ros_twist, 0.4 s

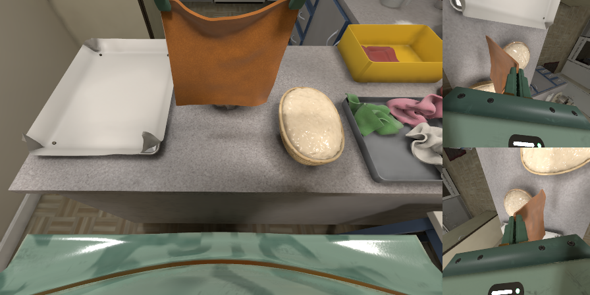R 473 -120 360, 50 4 -87, -86 -6 -50, 2. L 470 93 358, 49 -6 -87, 87 -9 49, 3. Base. Head 0 60. Camera 119 1 498, 50 0 -87, 0 -100 0

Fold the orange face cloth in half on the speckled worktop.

right_twist: {linear: {x: -0.041, y: 0.016, z: -0.023}, angular: {x: 0.05, y: 0.22, z: 0.00}}
right_gripper: {position: 0.000}
left_twist: {linear: {x: -0.043, y: 0.019, z: -0.022}, angular: {x: -0.06, y: 0.22, z: 0.04}}
left_gripper: {position: 0.000}
cmd_vel: {linear: {x: 0.000, y: 0.000}, angular: {z: 0.000}}
head: {pan: 0.00, tilt: 0.00}
